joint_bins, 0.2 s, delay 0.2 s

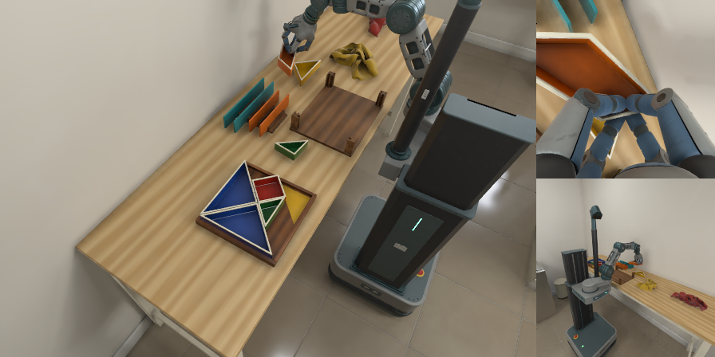R joints -70 -16 30 72 -1 53 70, 148 714 149, 2 41 -91, 95 27 14, 5, tips 0 -12 156, 13 0 157, 0 12 157, -13 0 156. Torso joints 576. Base. Camera -1012 166 963, 53 29 -80, 50 -86 2

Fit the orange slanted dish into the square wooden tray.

128 128 128 128 128 128 128 0 128 128 128 128 128 128 128 128 128 128 128 128 128 128 128 136
